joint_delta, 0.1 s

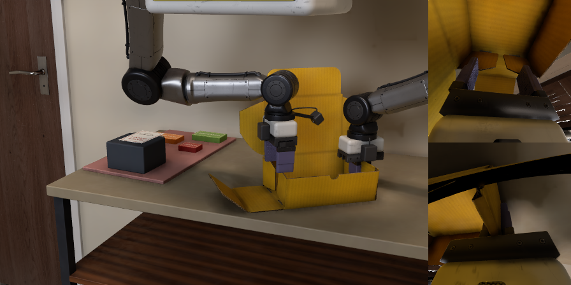R joints 50 24 -98 86 51 -66 27, 415 -86 30, 1 0 -100, 72 -69 0, 9. L joints 22 27 -76 115 28 -93 33, 264 58 88, 1 -1 -100, -71 -71 0, 76. Torso joints 566. Base. Camera -751 -428 451, 80 53 -27, 55 -84 0

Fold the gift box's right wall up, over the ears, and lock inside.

R491491486470501523489498 L492503493482492519496503 T499 B500500500
